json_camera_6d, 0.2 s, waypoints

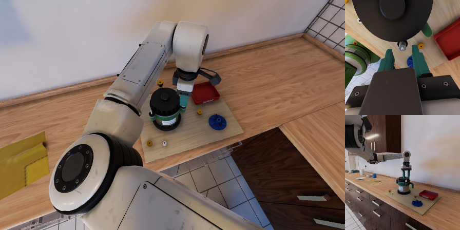R 48 -65 508, 0 52 86, 22 -83 50, 38. Base. Head -14 59. Camera 600, 0 -52 -86
{"arm": {"position": [0.048, -0.065, 0.508], "rotation": [-0.975, -0.191, 0.117, 0.224, -0.834, 0.504], "gripper": 0.038}, "base": [0.000, 0.000, 0.000], "head": [-0.250, 1.026]}

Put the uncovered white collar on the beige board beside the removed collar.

{"arm": {"position": [0.048, -0.063, 0.511], "rotation": [-0.974, -0.192, 0.117, 0.225, -0.833, 0.505], "gripper": 0.038}, "base": [0.000, 0.000, 0.000], "head": [-0.248, 1.025]}
